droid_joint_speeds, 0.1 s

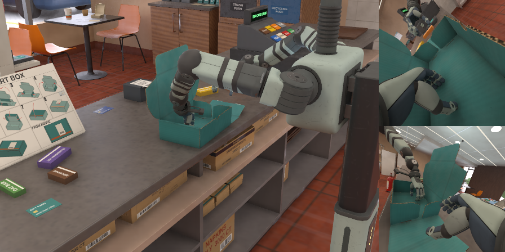R joints 104 49 29 70 -38 -51 -40, 543 -239 1040, -21 64 -74, 72 62 33, 55, tips 13 8 105, 17 77 106, 3 74 105, -10 77 102. L joints 106 18 44 84 11 -16 -81, 547 28 954, 1 0 -100, -35 94 -1, 51, tips 13 -6 104, 18 -69 105, 4 -70 105, -10 -71 102. Torso joints 816. Base. Camera -358 1345 1654, 52 -76 -39, -83 -56 -2

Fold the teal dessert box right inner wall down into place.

[-0.31, -0.11, 0.30, -0.56, -0.45, -0.62, -0.48, 0.36, -0.003, 0.027, -0.001, 0.000, 0.061, 0.004, 0.000, 0.035, 0.000, 0.000, 0.000, 0.000, 0.00, 0.00, 0.00, 0.00, 0.00, 0.00, 0.00, 0.39, 0.000, 0.000, 0.000, 0.000, 0.000, 0.000, 0.000, 0.000, 0.000, 0.000, 0.000, 0.000, 0.000, 0.000, 0.000, 0.00]
